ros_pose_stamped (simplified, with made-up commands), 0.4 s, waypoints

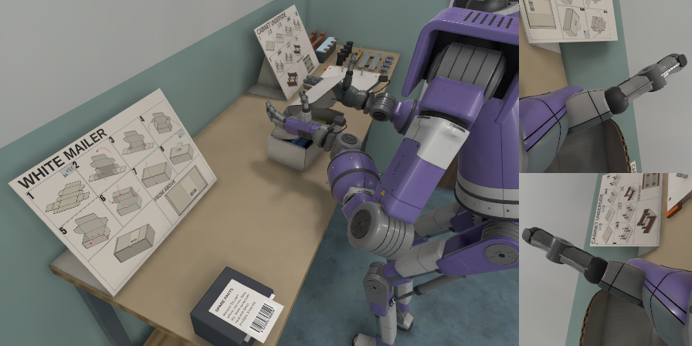R 468 -70 997, 64 68 36, 77 -59 -25, 76, tips 123 19 41, 19 103 125, 4 116 124, -15 115 118. L 468 82 997, 65 -67 37, -76 -60 25, 81, tips 123 -20 41, 21 -115 120, 4 -117 124, -14 -115 119. Base. Camera 18 858 1455, 46 -62 -63, -81 -59 -1
right_pose: {position: {x: 0.4677, y: -0.0705, z: 0.9968}, orientation: {x: -0.545, y: -0.154, z: -0.704, w: 0.429}}
right_gripper: {position: 0.0758}
right_thumb: {thumb_x: 0.1233, thumb_y: 0.0188, thumb_z: 0.0412}
right_index: {index_x: 0.0189, index_y: 0.1030, index_z: 0.1250}
right_middle: {middle_x: 0.0038, middle_y: 0.1162, middle_z: 0.1236}
right_ring: {ring_x: -0.0147, ring_y: 0.1148, ring_z: 0.1178}
left_pose: {position: {x: 0.4675, y: 0.0818, z: 0.9973}, orientation: {x: 0.544, y: -0.146, z: 0.709, w: 0.425}}
left_gripper: {position: 0.0809}
left_thumb: {thumb_x: 0.1229, thumb_y: -0.0199, thumb_z: 0.0408}
left_index: {index_x: 0.0214, index_y: -0.1147, index_z: 0.1197}
left_middle: {middle_x: 0.0037, middle_y: -0.1170, middle_z: 0.1236}
left_ring: {ring_x: -0.0136, ring_y: -0.1145, ring_z: 0.1187}
base: {forward: 0.0000, left: 0.0000, turn_left: 0.000}

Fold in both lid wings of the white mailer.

right_pose: {position: {x: 0.4612, y: -0.0693, z: 0.9857}, orientation: {x: -0.539, y: -0.153, z: -0.699, w: 0.443}}
right_thumb: {thumb_x: 0.1235, thumb_y: 0.0193, thumb_z: 0.0414}
right_index: {index_x: 0.0189, index_y: 0.1035, index_z: 0.1249}
right_middle: {middle_x: 0.0037, middle_y: 0.1157, middle_z: 0.1237}
right_ring: {ring_x: -0.0140, ring_y: 0.1129, ring_z: 0.1210}
left_pose: {position: {x: 0.4606, y: 0.0802, z: 0.9863}, orientation: {x: 0.540, y: -0.149, z: 0.704, w: 0.437}}
left_gripper: {position: 0.0814}
left_thumb: {thumb_x: 0.1230, thumb_y: -0.0205, thumb_z: 0.0415}
left_index: {index_x: 0.0214, index_y: -0.1145, index_z: 0.1198}
left_middle: {middle_x: 0.0037, middle_y: -0.1167, middle_z: 0.1240}
left_ring: {ring_x: -0.0153, ring_y: -0.1136, ring_z: 0.1191}
base: {forward: -0.0001, left: -0.0001, turn_left: 0.000}
